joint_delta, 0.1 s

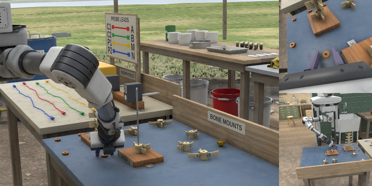R joints 84 97 -131 132 119 -17 115, 557 11 18, 23 69 -68, 95 -32 -1, 40. Torso joints 665. Base. Camera -126 -1349 546, 51 83 -21, 85 -53 -3

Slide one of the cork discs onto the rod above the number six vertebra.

R500499498499499502501460 B500500500
